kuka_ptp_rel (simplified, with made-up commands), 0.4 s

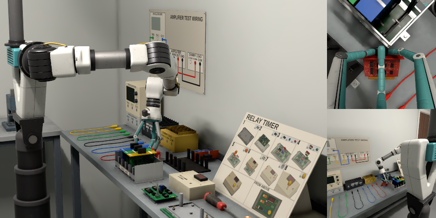R joints 95 23 -120 84 -78 80 135, 467 -98 30, -22 -22 -95, -23 96 -16, 39, tips 0 -24 200, 20 13 200, 27 -16 165. Torso joints 422. Base. Camera -433 -2036 676, 44 87 -21, 89 -45 0

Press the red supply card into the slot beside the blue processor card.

PTP_REL {A1 4.12, A2 15.40, A3 3.46, A4 19.44, A5 -15.88, A6 -18.58, A7 9.77}
GRIP(35.7)
